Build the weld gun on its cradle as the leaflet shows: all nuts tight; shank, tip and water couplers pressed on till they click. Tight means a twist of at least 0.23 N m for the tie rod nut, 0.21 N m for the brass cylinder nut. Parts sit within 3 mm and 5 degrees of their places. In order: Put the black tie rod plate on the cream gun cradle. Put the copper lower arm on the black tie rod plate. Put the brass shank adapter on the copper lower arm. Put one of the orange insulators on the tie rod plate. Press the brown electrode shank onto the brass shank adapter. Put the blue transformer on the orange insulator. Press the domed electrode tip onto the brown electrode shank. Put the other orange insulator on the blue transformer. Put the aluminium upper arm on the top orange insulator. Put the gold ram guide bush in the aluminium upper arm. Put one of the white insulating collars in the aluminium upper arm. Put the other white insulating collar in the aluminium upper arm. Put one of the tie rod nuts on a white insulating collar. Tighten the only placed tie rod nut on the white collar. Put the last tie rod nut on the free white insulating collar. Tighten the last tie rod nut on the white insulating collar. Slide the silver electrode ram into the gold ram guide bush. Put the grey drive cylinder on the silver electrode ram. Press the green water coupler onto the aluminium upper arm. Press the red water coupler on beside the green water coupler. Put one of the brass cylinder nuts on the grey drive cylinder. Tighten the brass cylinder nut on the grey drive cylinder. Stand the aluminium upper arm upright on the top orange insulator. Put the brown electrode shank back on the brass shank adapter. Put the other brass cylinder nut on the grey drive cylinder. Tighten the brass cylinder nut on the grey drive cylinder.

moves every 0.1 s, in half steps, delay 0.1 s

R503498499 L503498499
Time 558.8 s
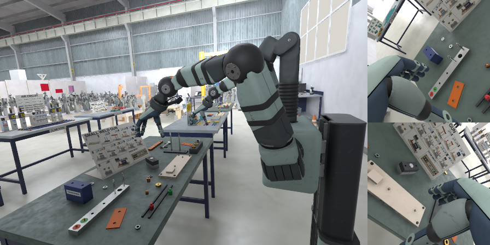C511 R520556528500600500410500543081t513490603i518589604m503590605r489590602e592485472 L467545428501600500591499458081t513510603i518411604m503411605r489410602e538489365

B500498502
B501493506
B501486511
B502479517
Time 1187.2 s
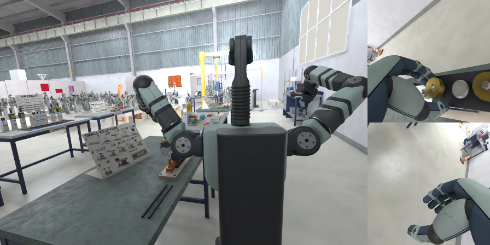C511 R668550519501600500534500594040t512513604i518566605m504566605r490567602e663512431 L475574525500600499411499455036t512485604i520436605m505436605r492466555e460497453

L502496496501398498500e628448496
L499498497500394500500e648462509
L501498498500394500500e648478506
L500500500500396500500
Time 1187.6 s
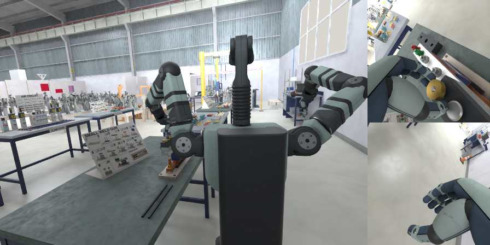C511 R669550519500600500534500594040t512513604i518566605m504566605r490567602e663512431 L475573525500600499469499405036t512485604i520436605m505436605r492466555e488486452

L498500499501396498500
L499500497501394498500
L499500497500394500500e611528508
L498500499500394500500e560520506
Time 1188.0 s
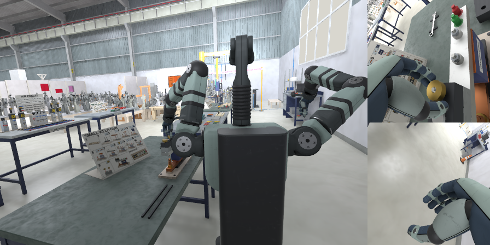C511 R669550519500600500534500594040t512513604i518566605m504566605r490567602e663512431 L476573525500600499545499411036t512485604i520436605m505436605r492466555e516486451

L497500501500396500500e508508515
L496498500500396500500e478504534
L496500500501394498500e469510556
L500500500499392497500
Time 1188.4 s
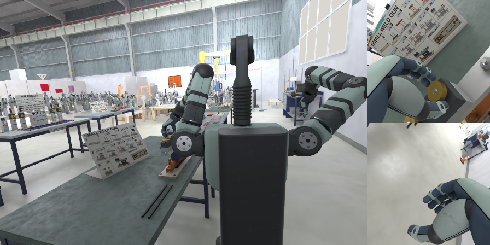C511 R669550519500600500534500594040t512513604i518566605m504566605r490567602e663512431 L476573525499600500595500469036t512485604i520436605m505436605r492466555e521489455

L502500501498394499500
L500500500500396500500
L498500499500398500500
L496500498498432499500
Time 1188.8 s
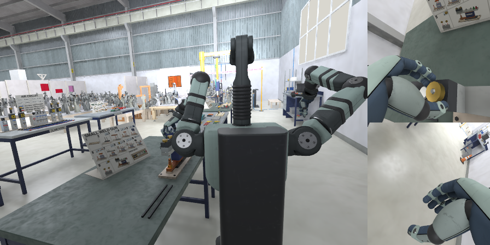C511 R669551519500600500534500594040t512513604i518566605m504566605r490567602e663512431 L476573525500600500588500547036t512485604i520436605m505436605r492466555e520496470

L496500498499474497500
hold
L500498496500500500500
hold
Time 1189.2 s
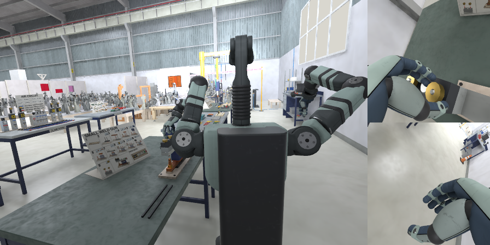C511 R669550519500600500534500594040t512513604i518566605m504566605r490567602e663512431 L476573525500600500576500565036t512485604i520436605m505436605r492466555e518500477

Lt500499500i500501500
L496502498t500496500i500504500m500504500
L498500495i500505500
Lt500496500i500504500m500504500
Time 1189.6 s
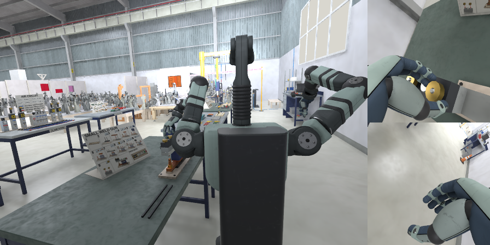C511 R669551519500600500534500594040t512513604i518566605m504566605r490567602e663512431 L476573525500600499576500565032t512483604i520439605m505438605r492466555e518500477

Lt500496500i500504500m500504500
L499500497500502500500t500496500i500504500m500504500
Lt500501500i500499500m500504500
Lt500499500i500501500m500499500
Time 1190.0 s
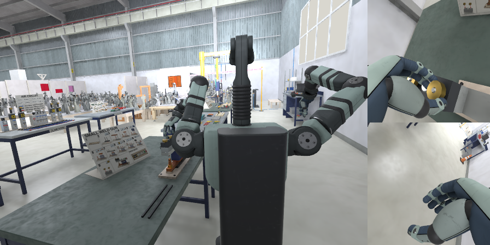C511 R669550519500600500534500594040t512513604i518566605m504566605r490567602e663512431 L476573525500600499577501564025t513480605i520442605m505442605r492466555e519500476

L498500499500502500500t500493498i499504499m500501499r500500499
L496500498500532500500t501489498i499506499m500504499r500500497
L496500498500572500500
L497500496503596499500i500506499r500500498
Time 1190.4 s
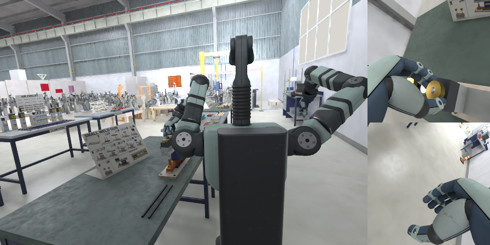C511 R669551519500600500534500594040t512513604i518566605m504566605r490567602e663512431 L476573525500600499587501550023t512478604i520443605m505443605r492466553e519499474

L496500495503600499500r500500498
L495500497500600500500r500500498
L496502500500600500500t499491498r500500498
L496502498501594498500t499489497i499506498m500504498r500500498
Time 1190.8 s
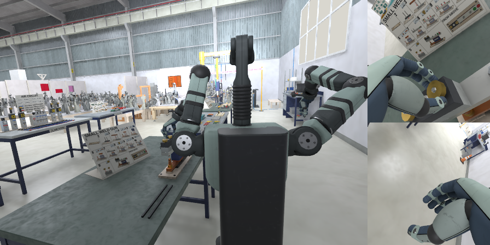C511 R669550519500600500534500594040t512513604i518566605m504566605r490567602e663512431 L476573525500600499597500476023t514478604i520443605m505444605r492466551e519490459

L496500498503586499500t499490498m500503499r500500498
L496502498502586501500t500491498r500499498e484490469
L498500499500594500500t500490498r500499498
L498498499500598500500t500488497i499506499m500504499e477498501
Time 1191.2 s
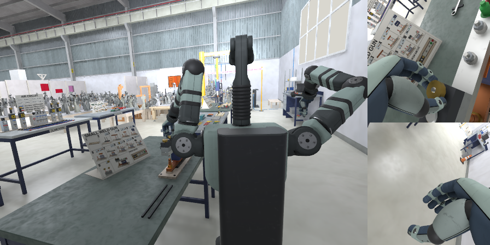C511 R669550519500600500534500594040t512513604i518566605m504566605r490567602e663512431 L476573525500600499561499420022t513478604i520443605m505444605r492465548e512485449

L498500499500600500500t500490497m500504499r500499499e459500524
L498500499502602501500t501492498i499506499m501503499e452508545
L498500499503602499500e449518564
L498498499501602498500t501491498e448530579
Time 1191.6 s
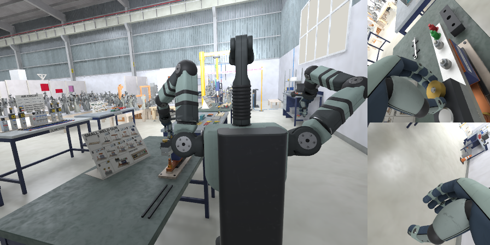C511 R669550519500600500534500594040t512513604i518566605m504566605r490567602e663512431 L476573525500600499490499401022t512478604i520443605m505444605r492464547e505485453

L500498500500602500500t501489497m500504498e432532571
L499500497500602500500t500488496i499507498
L499500497500602500500t500487496
L499500497500600500500t500489497m500503499e402542528
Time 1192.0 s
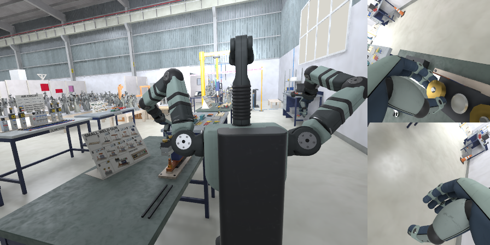C511 R669551519500600500534500594040t512513604i518566605m504566605r490567602e663512431 L476573525500600499424499435022t513478604i520443605m505444604r492464547e490491466

L499500497500600500500t500492499i500506499e396548518
L499500497500600500500t500491498e397558517
L499502497500600500500t500491498e408572522
L497500496500580500500t501490497i499507498m500504499
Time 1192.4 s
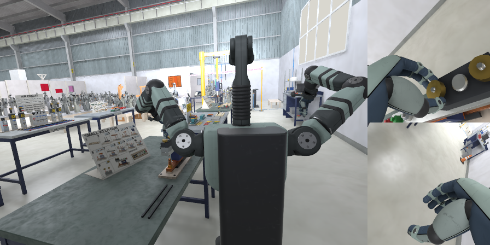C511 R669550519500600500534500594040t512513604i518566605m504566605r490567602e663512431 L476573525500600499400500506022t512478604i520443605m505443604r492464547e469501471

L496500498500540500500t501488497m500505499
Li499509498m500506498
L498500495499500502500
hold
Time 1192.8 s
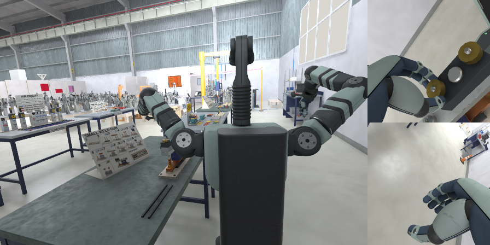C511 R669550519500600500534500594040t512513604i518566605m504566605r490567602e663512431 L476573526501600500406501533022t513476604i521442605m505443605r492464547e460510474

hold
hold
Le501490489
Le500484482
Le499486484
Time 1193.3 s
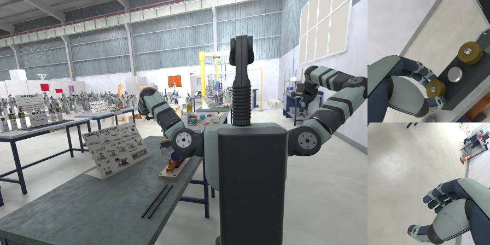C511 R669551519500600500534500594040t512513604i518566605m504566605r490567602e663512431 L476573526500600500406501534022t512476604i521442606m505443605r492464547e460509473

Le500488487
Le500488487
hold
Le498494490
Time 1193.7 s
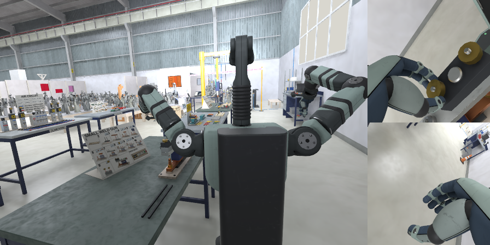C511 R669550519500600500534500594040t512513604i518566605m504566605r490567602e663512431 L476573525501600500406501534022t512476604i521442606m505443605r492464547e459506469

hold
Lt502489497i498509497e497494492
L497500496499504502500
L497500496499538502500
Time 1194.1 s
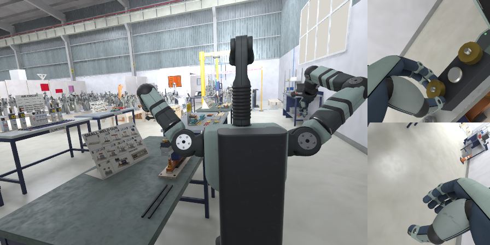C511 R669550519500600500534500594040t512513604i518566605m504566605r490567602e663512431 L476573525501600500406501534022t512477604i521442605m505443605r492464547e458505467

L497502496499574502500e539508551
L499502497499590502500
L499500497499592502500
L497500496501594503500
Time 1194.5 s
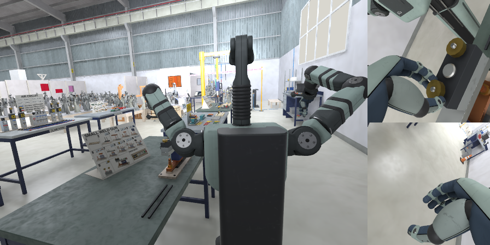C511 R669551519500600500534500594040t512513604i518566605m504566605r490567602e663512431 L476573525501600499431501572022t513477604i520442605m505443605r492464547e465506475

L496502495501594503500
L495502497499594502500
L495500497499588502500
L495500497499554502500e557498516
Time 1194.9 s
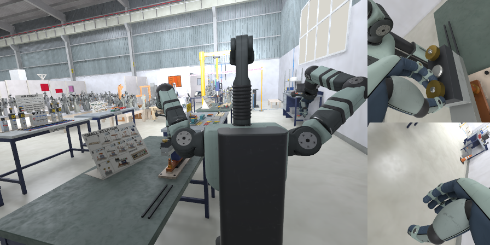C511 R669551519500600500534500594040t512513604i518566605m504566605r490567602e663512431 L476573525501600500495500600022t512477604i520442605m505443605r492464547e480506483

hold
L495500497500502500500
Lt504488497
L495500497t503491498i499506499m500504499
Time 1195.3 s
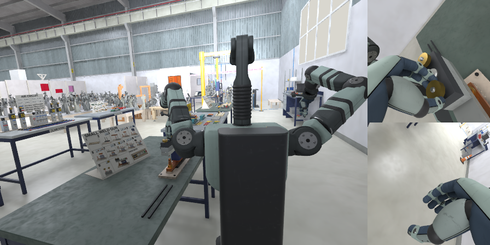C511 R669551519500600500534500594040t512513604i518566605m504566605r490567602e663512431 L476573525501600499519501598022t512477604i520442605m505443605r492464547e487506485

Lt501497500i500502500m500501500
Lt499500500i500499500m500499500
L495500497502496501500t500501500
L495502497502488501500i500499500m500499500
L496502498502454501500t501501500i500499500m500499500
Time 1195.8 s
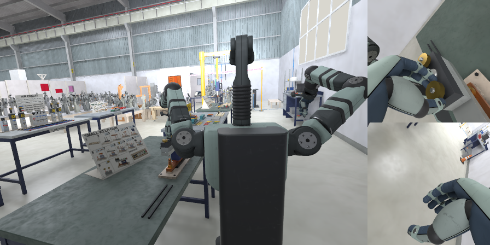C511 R669551519500600500534500594040t512513604i518566605m504566605r490567602e663512431 L476573525501600499518500598026t511479604i520441605m505441605r492464547e487506485

L496500498500416500500t501502500i500497500m500497500
L497498496500398500500t501506500i500495500m500495500r500501502
L497500496500394500500m500495500r500501504
L498500495501394498500i500498500m500498500r500501504
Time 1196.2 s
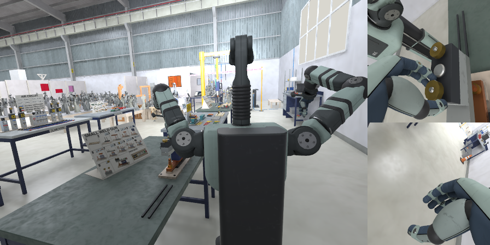C511 R668550519500600500534500594040t512513604i518566605m504566605r490567602e663512431 L476573525500600499457500590033t512483605i520437605m505437605r492465548e474506480

L500498496501394498500t500501500r500501505
L499496497500394500500m500501500r500501504
L499498497500400500500r500501503
L499500497501424498500r500500502
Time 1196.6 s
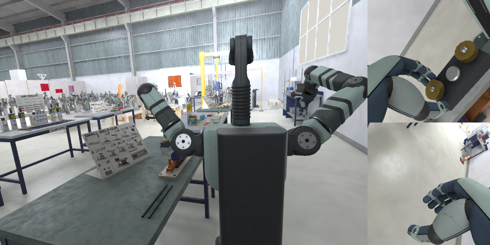C511 R668550519500600500534500594040t512513604i518566605m504566605r490567602e663512431 L475573525500600499405500531037t512485604i520436605m505436605r492466554e459505468

L499498497501448498500
L501498498500458500500
L501500498500462500500e485498468
L501500498500462500500e506486476
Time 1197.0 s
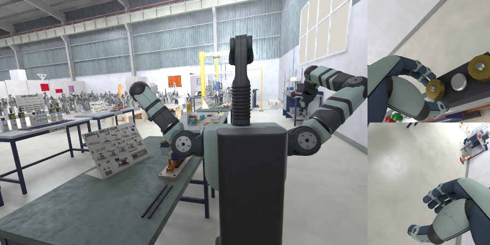C511 R669550519500600500534500594040t512513604i518566605m504566605r490567602e663512431 L475573525500600499400500491036t512485604i520436605m505436605r492466555e454503457

L500500496499448502500
L500496496500426500500
L503494495501412498500
L505496496501402498500
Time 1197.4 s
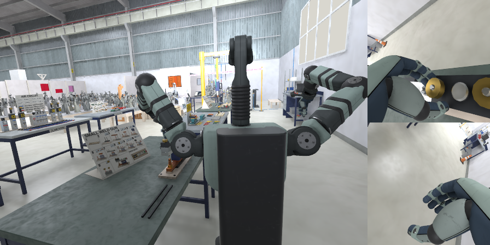C511 R668550519501600500534500594040t512513604i518566605m504566605r490567602e663512431 L475573525500600499415499447036t512485604i520436605m505436605r492466555e463495452

L501498498500396500500e637456505
L500498500500394500500e645468507
L503500499501394498500t502501500
L501500498501394498500
